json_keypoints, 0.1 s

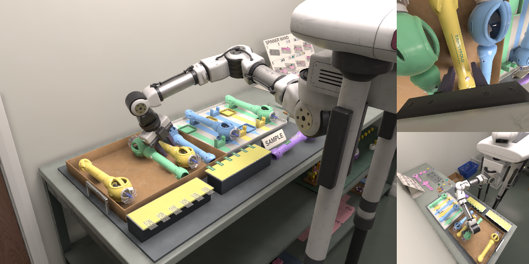R 721 130 45, -7 -45 -89, 5 -89 45, 38. Base. Camera -133 776 663, 65 -61 -46, -68 -73 0
{"arm": {"points": [728.9, 184.2, 151.7, 719.1, 155.9, 31.8, 722.0, 103.9, 58.1]}, "base": [0.0, 0.0, 0.000]}

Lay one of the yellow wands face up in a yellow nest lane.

{"arm": {"points": [729.2, 184.0, 151.8, 719.9, 146.8, 36.5, 721.8, 112.6, 53.7]}, "base": [-0.2, 0.1, 0.000]}
